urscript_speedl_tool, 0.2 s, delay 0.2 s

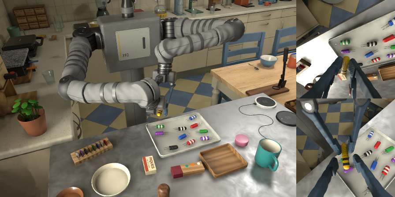R 25 576 767, 20 78 59, 96 -3 -28, 40. L 39 578 810, -10 94 -33, 96 0 -29, 17. Camera 710, -2 55 83, 100 4 0

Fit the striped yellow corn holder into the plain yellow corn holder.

speedl(in_tool([-0.025, -0.049, -0.137, 0.00, 0.00, 0.00]), a=5) # right
rq_move(173) # right
speedl(in_tool([-0.021, 0.101, 0.024, -0.04, 0.00, -0.12]), a=5) # left
rq_move(255) # left
